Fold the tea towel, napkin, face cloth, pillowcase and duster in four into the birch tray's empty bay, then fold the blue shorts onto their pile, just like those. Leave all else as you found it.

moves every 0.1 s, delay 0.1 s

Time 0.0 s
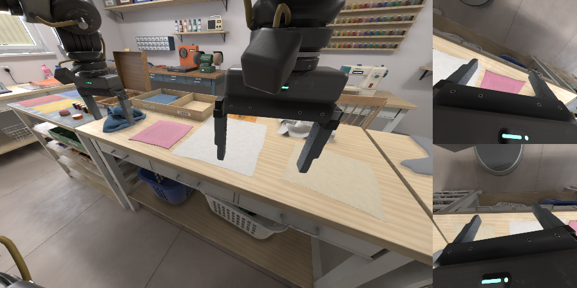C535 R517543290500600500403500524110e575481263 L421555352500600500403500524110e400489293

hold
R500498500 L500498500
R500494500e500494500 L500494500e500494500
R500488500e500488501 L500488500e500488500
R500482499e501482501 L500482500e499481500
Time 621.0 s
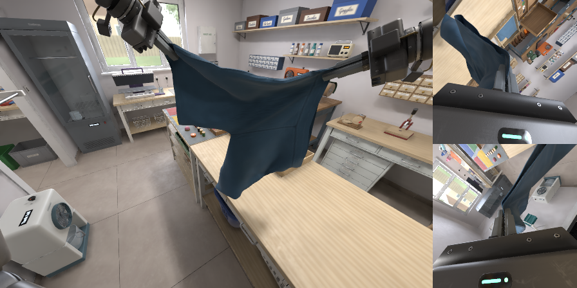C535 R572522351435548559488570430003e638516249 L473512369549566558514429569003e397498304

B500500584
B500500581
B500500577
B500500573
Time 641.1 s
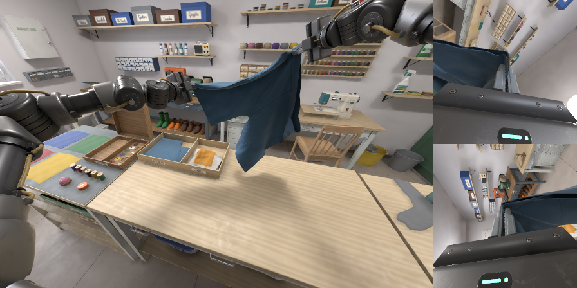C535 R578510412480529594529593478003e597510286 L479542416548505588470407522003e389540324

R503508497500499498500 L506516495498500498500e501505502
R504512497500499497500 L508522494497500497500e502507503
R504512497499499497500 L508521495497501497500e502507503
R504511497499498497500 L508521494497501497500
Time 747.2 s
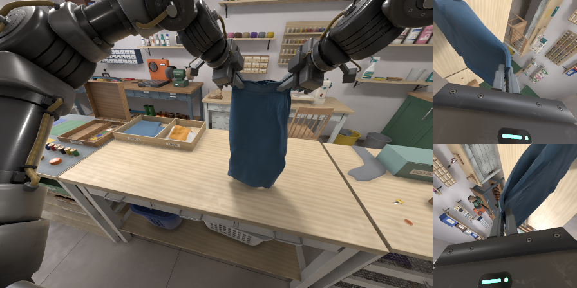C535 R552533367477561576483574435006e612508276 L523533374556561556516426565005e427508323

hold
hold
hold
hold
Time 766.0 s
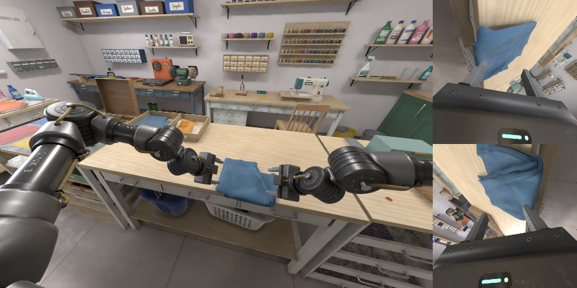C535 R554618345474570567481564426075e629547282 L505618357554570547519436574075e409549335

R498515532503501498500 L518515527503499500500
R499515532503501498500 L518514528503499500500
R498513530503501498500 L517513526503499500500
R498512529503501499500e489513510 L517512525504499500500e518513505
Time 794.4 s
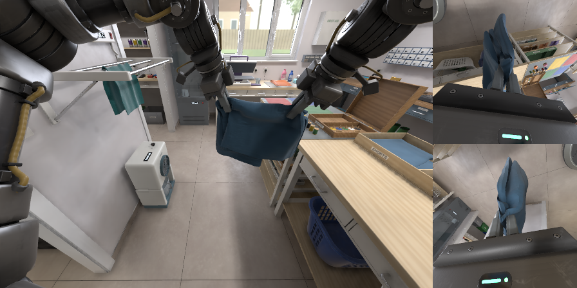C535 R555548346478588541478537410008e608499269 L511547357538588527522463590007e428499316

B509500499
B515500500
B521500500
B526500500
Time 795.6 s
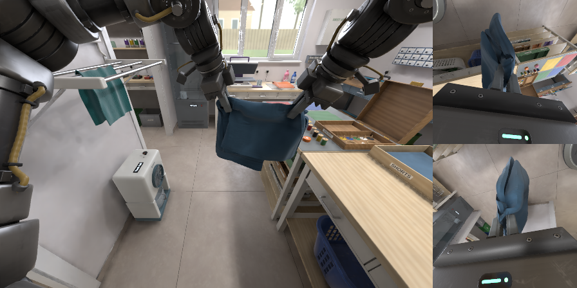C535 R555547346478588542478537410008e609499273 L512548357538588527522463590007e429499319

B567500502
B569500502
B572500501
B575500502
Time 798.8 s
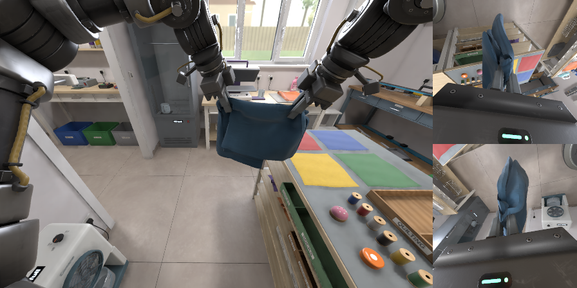C535 R555547346478588541478537410008e609499269 L512548357538588527522463590007e429499316

B500500457
R502499499500501499500 B500500450
B500500444
L501499499 B500500437
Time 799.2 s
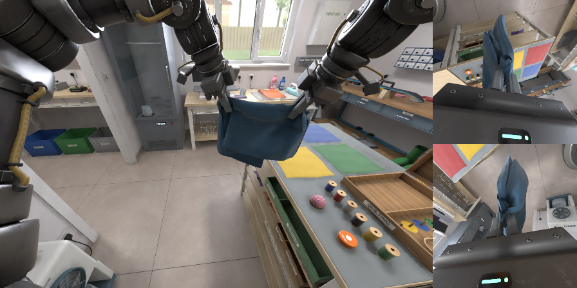C535 R555548346479588541478537410008e608499269 L512548357538588527523463590007e429499316

B500500432
B500500427
B500500423
B500500420
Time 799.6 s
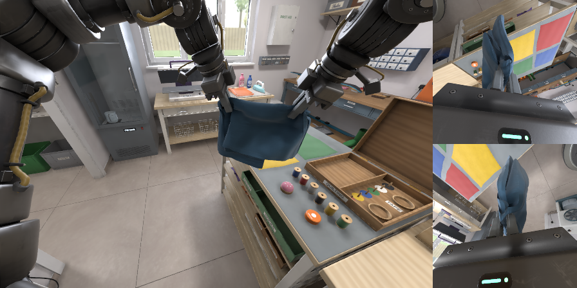C535 R555548346479589542478537410008e608498269 L512548357538588527522463590007e429499316

R500499498 L500499498 B500500418
B499500416
B499500413
B500500412
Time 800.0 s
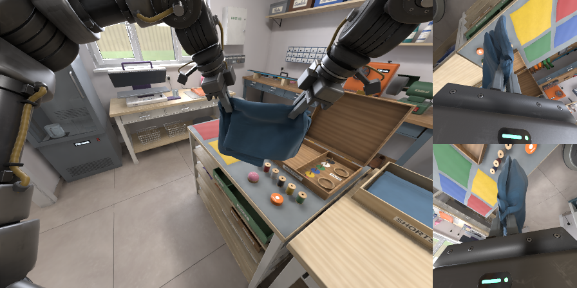C535 R556548346479589541478537410008e608498269 L512548357538588527522463590007e429499316

B500500413
B500500414
B500500416
B500500419
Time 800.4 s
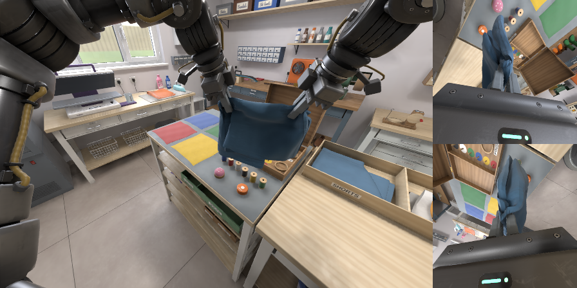C535 R556548346479589541478537410008e608498269 L512548357538588527522463590007e429499316

B500500421
B500500427
B500500430
B500500436
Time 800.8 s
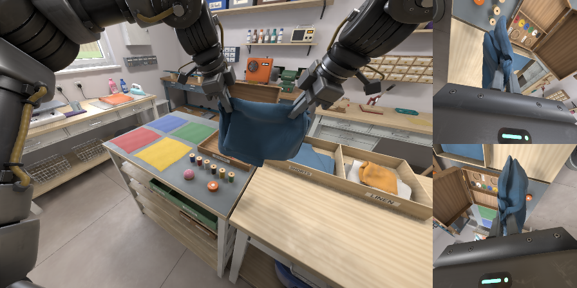C535 R556548346479589542478537410008e608498269 L512548357538588527522463590007e429499316

L498499499 B500500441
B500500447
R499499500 B500500454
B500500462
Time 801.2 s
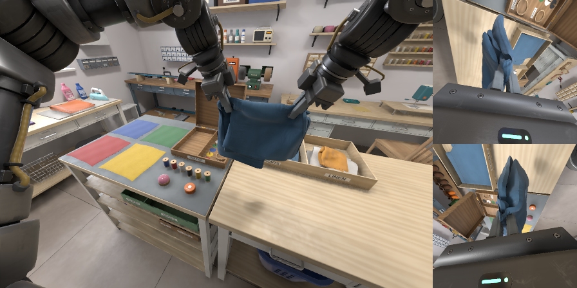C535 R556548346479589542478537410008e608498269 L512548357538588527522463590007e429499316

L498499500 B500500469
R498500500 B500500477
B500500485
R498500500 L498499500 B500500493
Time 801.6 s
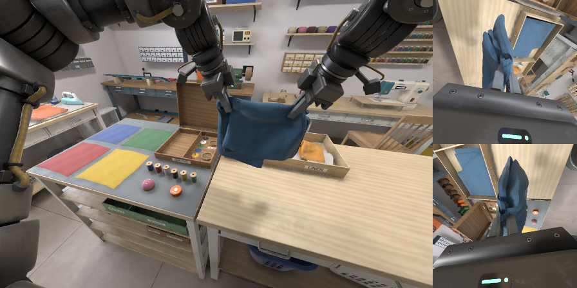C535 R555548346479589542478537410008e608498269 L512547357538588527522463590007e428499316

hold
R499499500
hold
hold
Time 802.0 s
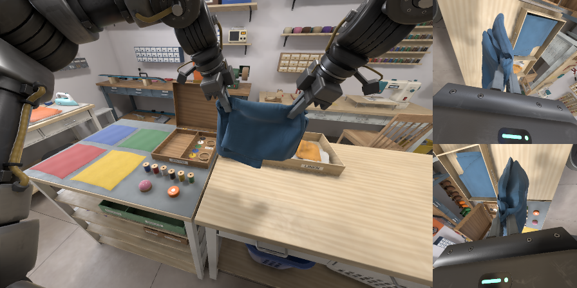C535 R555548346479589542478537410008e608498269 L512547357538588527522463590007e429499316

hold
hold
B507500499
B521500498
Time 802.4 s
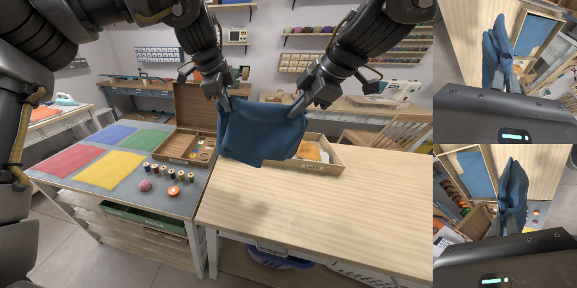C535 R555548346479589542478537410008e608498269 L512547357538588527522463590007e428499316

B537500498
B549500497
B553500497
B551500496
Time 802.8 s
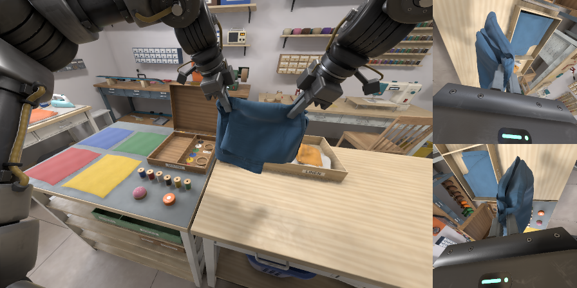C535 R555547346480588542478538410008e608498270 L512547357538588528522462590007e429499317

B541500497
R498496493 B526500498
hold
hold
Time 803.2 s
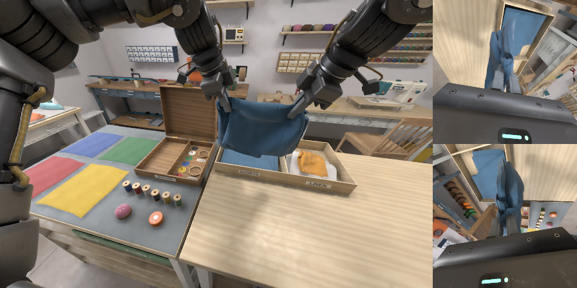C535 R555548346479589541478537410008e607498268 L512548357538589527522463590007e428499314

hold
hold
hold
hold
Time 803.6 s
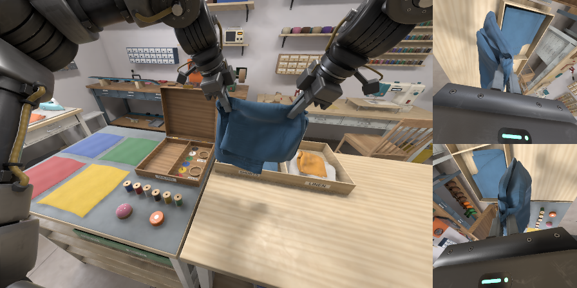C535 R555547346479588542478537410008e608498270 L512547357538588528522462590007e429499317

hold
hold
hold
L500500499500500500500
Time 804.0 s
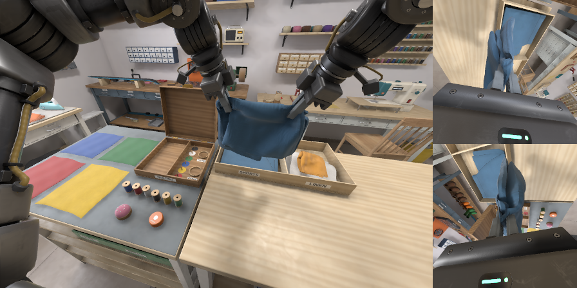C535 R555548346479589542478537410008e608498270 L512547357538588527522463590007e429499316

hold
hold
hold
hold
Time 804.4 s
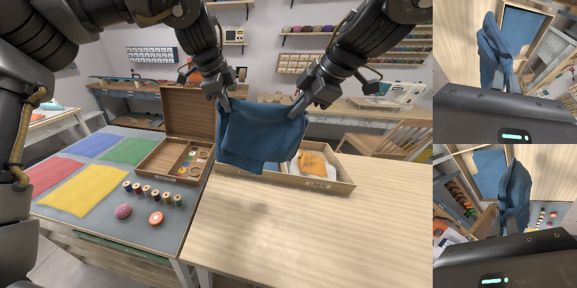C535 R555548346479589541478537410008e608498269 L512548357538588527522463590007e428499316

hold
R500500500
hold
hold
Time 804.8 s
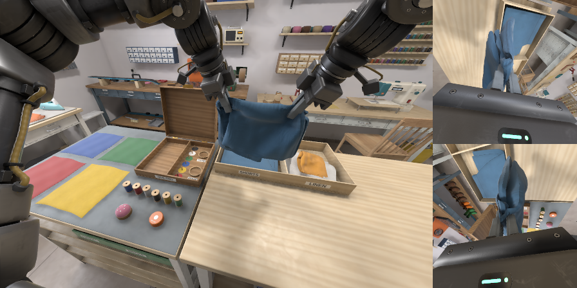C535 R555548346479589542478537410008e608498270 L512548357538588527522463590007e429499316

hold
hold
hold
hold
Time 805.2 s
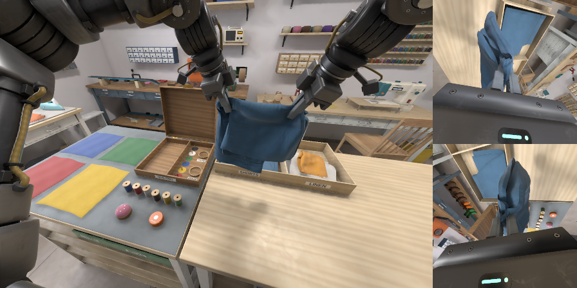C535 R555548346479589542478537410008e608498270 L512548357538588527522463590007e429499316

hold
hold
hold
hold
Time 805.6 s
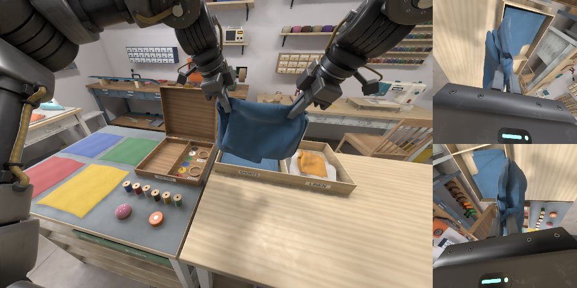C535 R555548346479589542478537410008e608498269 L512548357538588527522463590007e429499316

hold
hold
hold
hold
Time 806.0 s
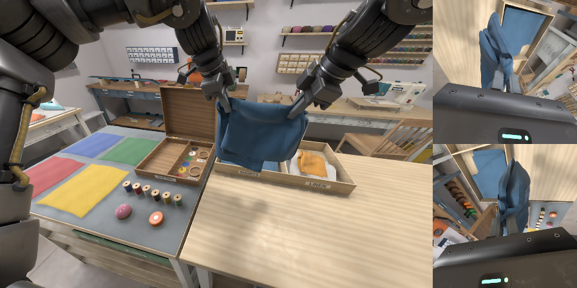C535 R555548346479589542478537410008e608498270 L512548357538588527522463590007e429499316

hold
hold
hold
hold
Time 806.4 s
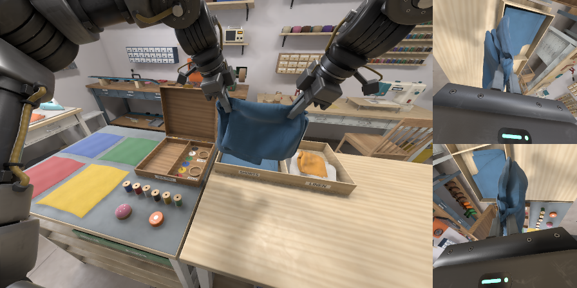C535 R555548346479589542478537410008e608498270 L512548357538588527522463590007e429499316

hold
hold
hold
hold
